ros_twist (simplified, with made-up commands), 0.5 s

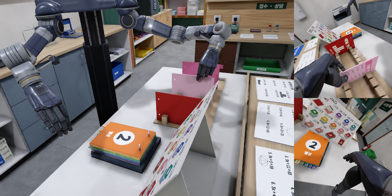R 710 -159 188, 0 0 -100, 81 58 0, 96, tips 15 -12 123, 21 106 124, 4 106 125, -13 107 122, -28 104 102. L 479 459 150, -18 -21 -96, -77 64 0, 4, tips 15 -33 124, 15 -61 126, 7 -43 74, -10 -40 66, -22 -39 60. Base. Camera 1318 5 562, -85 19 -48, 25 97 -6

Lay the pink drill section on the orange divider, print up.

right_twist: {linear: {x: 0.000, y: 0.000, z: 0.000}, angular: {x: 0.00, y: 0.00, z: 0.00}}
right_gripper: {position: 0.096}
right_thumb: {thumb_x: 0.000, thumb_y: 0.000, thumb_z: 0.000}
right_index: {index_x: 0.000, index_y: 0.000, index_z: 0.000}
right_middle: {middle_x: 0.000, middle_y: 0.000, middle_z: 0.000}
right_ring: {ring_x: 0.000, ring_y: 0.000, ring_z: 0.000}
right_little: {little_x: 0.000, little_y: 0.000, little_z: 0.000}
left_twist: {linear: {x: 0.000, y: 0.000, z: 0.000}, angular: {x: 0.00, y: 0.00, z: 0.00}}
left_gripper: {position: 0.001}
left_thumb: {thumb_x: 0.000, thumb_y: -0.014, thumb_z: 0.000}
left_index: {index_x: 0.002, index_y: 0.019, index_z: 0.000}
left_middle: {middle_x: 0.000, middle_y: 0.000, middle_z: 0.000}
left_ring: {ring_x: 0.000, ring_y: 0.000, ring_z: 0.000}
left_little: {little_x: 0.000, little_y: 0.000, little_z: 0.000}
cmd_vel: {linear: {x: 0.000, y: 0.000}, angular: {z: 0.000}}
